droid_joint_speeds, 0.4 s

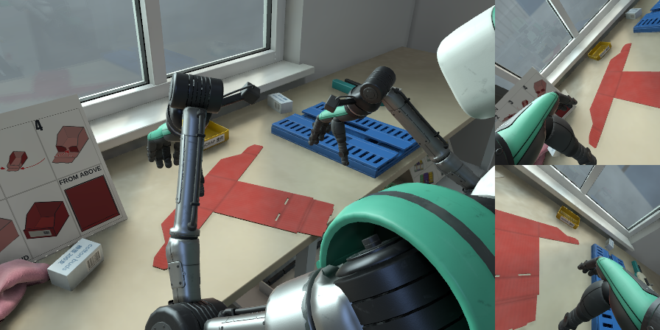R joints 48 20 -22 108 19 -100 27, 575 -156 920, 0 0 -100, 100 0 0, 96, tips 15 -12 123, 21 106 124, 4 106 125, -13 107 122, -28 104 102. L joints 50 27 -10 117 30 -113 22, 529 231 999, 0 0 -100, -100 0 0, 96, tips 15 12 123, 21 -106 124, 4 -106 125, -13 -107 122, -28 -104 102. Torso joints 202. Base. Camera -91 473 1410, 74 -44 -51, -51 -86 0

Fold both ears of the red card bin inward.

[0.01, -0.01, -0.01, -0.01, -0.01, 0.00, 0.00, 0.00, 0.000, 0.000, 0.000, 0.000, 0.000, 0.000, 0.000, 0.000, 0.000, 0.000, 0.000, 0.000, 0.000, 0.000, 0.000, -0.01, 0.00, 0.01, 0.00, 0.01, 0.01, -0.01, 0.00, 0.000, 0.000, 0.000, 0.000, 0.000, 0.000, 0.000, 0.000, 0.000, 0.000, 0.000, 0.000, 0.000, 0.000, 0.000, 0.000, 0.024, -0.261, 0.443]
